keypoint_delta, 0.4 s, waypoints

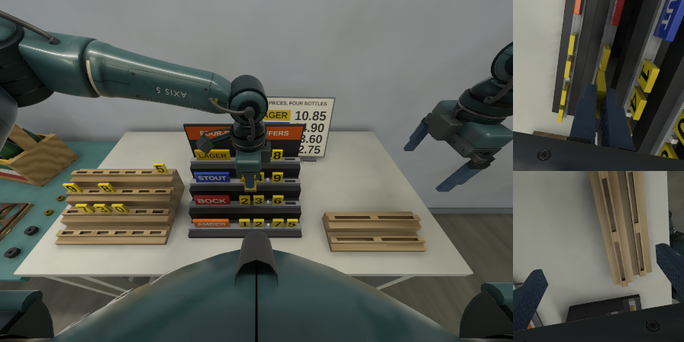R 372 286 278, 1 100 1, 0 1 -100, 110. L -16 352 285, -1 100 0, 0 0 100, 7. Base. Head 0 48. Camera 531, 0 74 67, 100 0 0

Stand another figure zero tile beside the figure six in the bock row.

R500499500500501500500501500 L596506505501501494501501507
